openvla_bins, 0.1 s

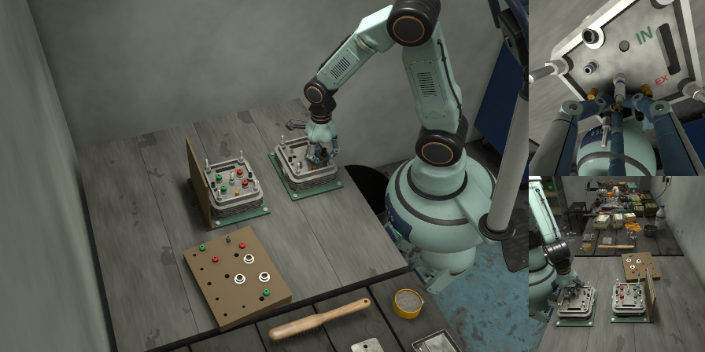R 168 -53 1715, 6 73 68, 64 -55 53, 16, tips 0 -16 146, 14 8 145, -14 9 146. Base. Camera 1287, 1 -69 -73

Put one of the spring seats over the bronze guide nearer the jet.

128 128 128 128 128 128 2 128 126 129 130 129 128 126 129 129 128 128 128
